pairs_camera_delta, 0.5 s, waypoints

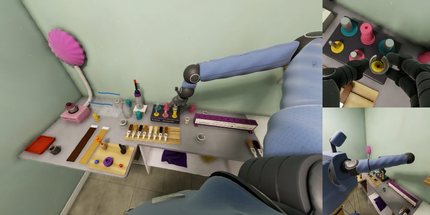R 107 -16 829, -12 28 95, 96 -20 18, 27, tips 0 -22 176, 15 27 178, -15 27 178. Head -19 44. Camera 756, 0 -71 -70

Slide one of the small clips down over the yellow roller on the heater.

position x=+4 y=+26 z=+26 rotation rx=+0.2 ry=+0.3 rz=-0.1 grip=-15 thumb thumb_x=+0 thumb_y=+9 thumb_z=-3 index index_x=+0 index_y=-8 index_z=-2 middle middle_x=+0 middle_y=-7 middle_z=-2
